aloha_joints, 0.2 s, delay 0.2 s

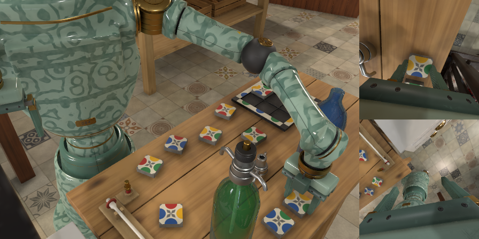R joints 126 42 -92 127 -104 110 -131, 385 -145 1007, 0 0 -100, 0 -100 0, 110. L joints 81 51 -73 59 109 -99 149, 592 465 781, 0 0 -100, 92 38 0, 55. Torso joints 227. Base. Camera 953 31 1465, -72 24 -65, 32 95 -1
[1.420, 0.897, -1.279, 1.031, 1.907, -1.736, 2.608, 0.50, 2.208, 0.735, -1.611, 2.220, -1.807, 1.918, -2.281, 1.00, 0.227, 0.000, 0.000, 0.000]

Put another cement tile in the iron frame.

[1.549, 0.952, -1.274, 1.133, 2.030, -1.942, 2.744, 0.41, 2.207, 0.735, -1.611, 2.220, -1.807, 1.918, -2.281, 1.00, 0.227, 0.000, 0.000, 0.000]
